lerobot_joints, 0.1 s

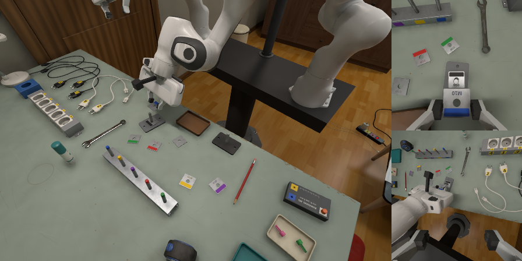R joints 84 -10 -68 124 12 40 -184, 620 -183 330, 25 37 -90, 24 -92 -31, 80. L joints 36 34 -8 109 -45 15 -107, 660 11 85, 50 0 -86, 0 -100 0, 39. Camera 919 492 539, -45 -47 -76, -71 70 -1
{"right_j1.pos": 84.3, "right_j2.pos": -10.4, "right_j3.pos": -67.8, "right_j4.pos": 124.2, "right_j5.pos": 11.6, "right_j6.pos": 40.0, "right_j7.pos": -184.2, "right_grip.pos": 100, "left_j1.pos": 36.2, "left_j2.pos": 34.5, "left_j3.pos": -7.9, "left_j4.pos": 108.9, "left_j5.pos": -45.2, "left_j6.pos": 14.7, "left_j7.pos": -107.4, "left_grip.pos": 49}

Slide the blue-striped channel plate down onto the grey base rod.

{"right_j1.pos": 84.5, "right_j2.pos": -10.2, "right_j3.pos": -68.0, "right_j4.pos": 124.1, "right_j5.pos": 11.8, "right_j6.pos": 40.0, "right_j7.pos": -184.3, "right_grip.pos": 100, "left_j1.pos": 35.3, "left_j2.pos": 35.4, "left_j3.pos": -7.3, "left_j4.pos": 107.6, "left_j5.pos": -44.7, "left_j6.pos": 15.0, "left_j7.pos": -108.4, "left_grip.pos": 37}
